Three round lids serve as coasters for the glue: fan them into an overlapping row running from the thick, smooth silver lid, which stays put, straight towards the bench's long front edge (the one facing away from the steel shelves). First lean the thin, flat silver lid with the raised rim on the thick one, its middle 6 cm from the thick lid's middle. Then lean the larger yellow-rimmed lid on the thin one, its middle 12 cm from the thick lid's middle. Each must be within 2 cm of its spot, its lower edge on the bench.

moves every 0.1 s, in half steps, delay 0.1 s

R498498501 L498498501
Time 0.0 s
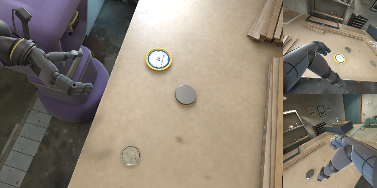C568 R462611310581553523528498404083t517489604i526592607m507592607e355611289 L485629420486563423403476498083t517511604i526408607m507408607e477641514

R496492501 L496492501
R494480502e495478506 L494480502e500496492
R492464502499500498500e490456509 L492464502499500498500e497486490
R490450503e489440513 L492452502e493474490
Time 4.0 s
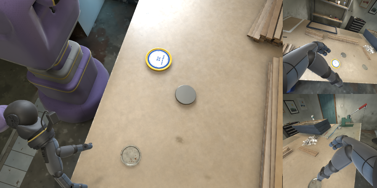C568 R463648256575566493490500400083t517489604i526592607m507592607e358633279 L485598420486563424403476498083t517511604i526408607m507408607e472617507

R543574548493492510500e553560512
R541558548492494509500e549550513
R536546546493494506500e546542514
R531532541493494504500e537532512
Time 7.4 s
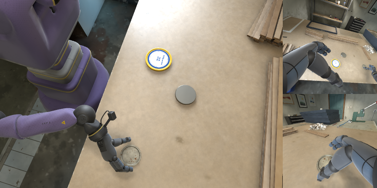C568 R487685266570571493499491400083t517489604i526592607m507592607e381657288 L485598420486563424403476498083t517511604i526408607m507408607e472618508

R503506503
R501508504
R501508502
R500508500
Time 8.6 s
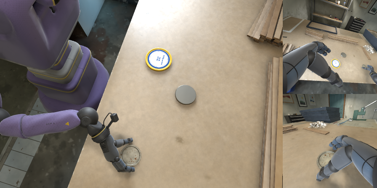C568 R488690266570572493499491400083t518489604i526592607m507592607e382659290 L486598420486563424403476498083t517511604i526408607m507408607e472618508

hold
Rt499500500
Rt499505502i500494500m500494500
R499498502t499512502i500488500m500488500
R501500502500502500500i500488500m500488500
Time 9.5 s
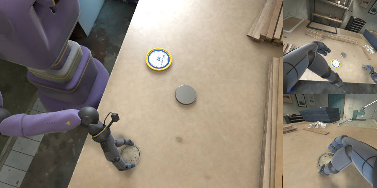C568 R488690266570571492498491400056t519504606i526575607m507575607e383659290 L485598420486563424403476498083t517511604i526408607m507408607e472618508

Rt498502500i500499500m500499500
Rt499505500i500495500m500497500
Rt499508500i500493500m500496500
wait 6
R499492504
R503478510
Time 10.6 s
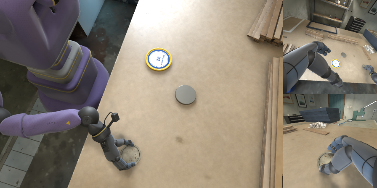C568 R488690266570571492498491400054t519505606i526574607m507574607e383659290 L485598420486563424403476498083t517511604i526408607m507408607e472618508

R513464523
R521458538
R531466558499496498500
R540476572499492496500e542510523
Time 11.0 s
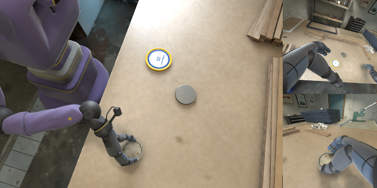C568 R492683272570571493498491400054t518505606i526574607m507574607e388659292 L485598420486563424403476498083t517511604i526408607m507408607e472618508

R544488581496490495500e546514528
R544492581496490493500e545518533
R545496583498490492500e544518537
R545496583498488492500e545516539
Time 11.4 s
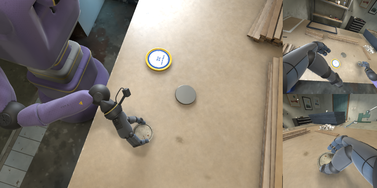C568 R502681288573569496505489401054t518505606i526574607m507574607e397662298 L485598420486563424403476498083t517511604i526408607m507408607e472618508

R545496583498488492500e543514542
R542498581498488492500e544514544
R545498583497488490500e544512545
R545498583498490492500e545508549
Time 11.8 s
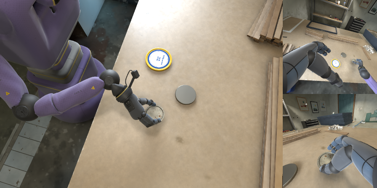C568 R513681306576565502513487402054t518505606i526574607m507574607e406665307 L485598420486563424403476498083t517511604i526408607m507408607e472618508

R544498581498490492500e544506552
R542502580496490493500e542504552
R538508572496492495500
R532514561499494496500
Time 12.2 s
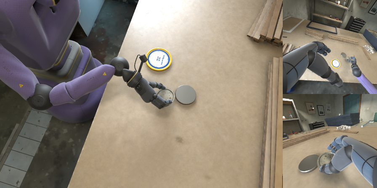C568 R523682323579561506520483403054t518505606i526574607m507574607e415667318 L485598420486563424403476498083t517511604i526408607m507408607e472618508

R523516545
R515514531
R506506515
R499500504
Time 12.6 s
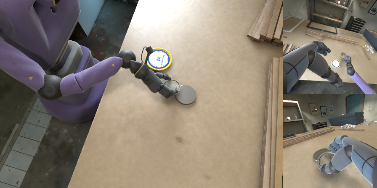C568 R529686332580560507521483404054t518505606i526574607m507574607e419667324 L485598420486563424403476498083t517511604i526408607m507408607e472618508

hold
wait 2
R498498501
R495496497
R491492492
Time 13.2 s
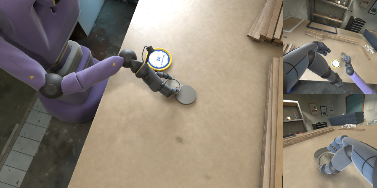C568 R528686332580560507521483404054t518505606i526574607m507574607e418667324 L485598420486563424403476498083t517511604i526408607m507408607e472618508

R488492487
R488496489
R491500490
hold
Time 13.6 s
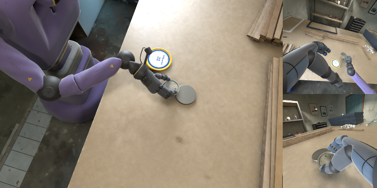C568 R527686330580560507521483404054t518505606i526574607m507574607e417668322 L485598420486563424403476498083t517511604i526408607m507408607e472618508

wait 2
R498500501
R498504501
R496508501
R496510501
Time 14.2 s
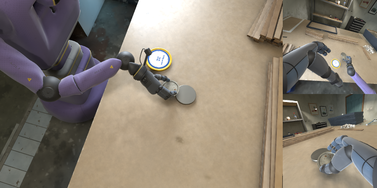C568 R527687330580560507521483404054t518505606i526574607m507574607e416668322 L485598420486563424403476498083t517511604i526408607m507408607e472618508

R498508501
hold
R498498499
hold
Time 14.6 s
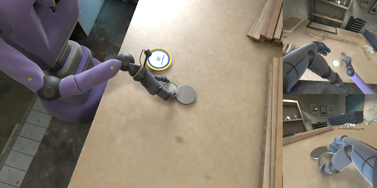C568 R527689330580560507521483404054t518505606i526574607m507574607e416669323 L485598420486563424403476498083t517511604i526408607m507408607e472618508

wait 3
R498496499
hold
hold
Ri500495499
Rt499504500i500499499m500501499
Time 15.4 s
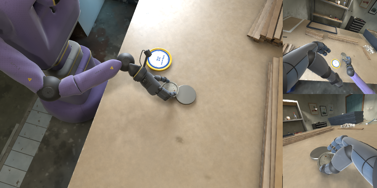C568 R527689329580560507521483404054t518505606i526574607m507574607e416669323 L485598420486563424403476498083t517511604i526408607m507408607e472618508

Rt499493500i500511498m500512498
Rt499477495i500523494m500524494
Rt499466487i500533489m500534489
Rt498472487
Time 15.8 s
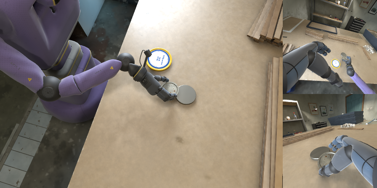C568 R527689329580560507521483404083t517487603i526595602m507595602e416669323 L485598420486563424403476498083t517511604i526408607m507408607e472618508

Rt498483488m500515492
Rt501493493i500509494m500509494
Ri500505496m500505496
Rt502498498
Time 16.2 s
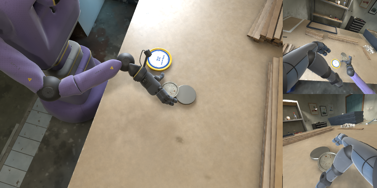C568 R527689329580560507521483404083t517470591i526612593m507612593e416669323 L485598420486563424403476498083t517511604i526408607m507408607e472618508

R497486503e508490498
R496466507t500499499
R493450525500498500500
R487448549502492501500
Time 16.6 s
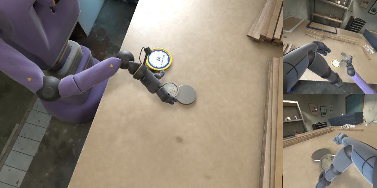C568 R526683332580560508522483404083t517469590i526613592m507613592e417667322 L485598420486563424403476498083t517511604i526408607m507408607e471618508

R482458574504484501500
R478476590506480500500e505504511
R474492599507478502500e505508517
R475502601507478502500e505510524
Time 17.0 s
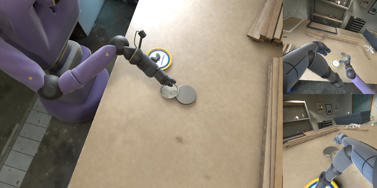C568 R522678351577560521535488407083t517469590i526613592m507613592e418668324 L485598420486563424403476498083t517511604i526408607m507408607e472618508

R477514594507480502500
R480530581507482502500
R484538559504486501500
R490538536
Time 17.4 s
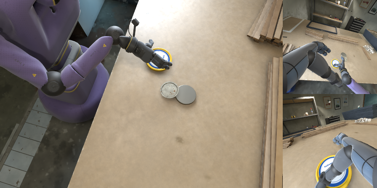C568 R519684369573560533547492412083t517469590i526613592m507613592e417672330 L485598420486563424403476498083t517511604i526408607m507408607e472618508

R495524518
hold
hold
R498498499
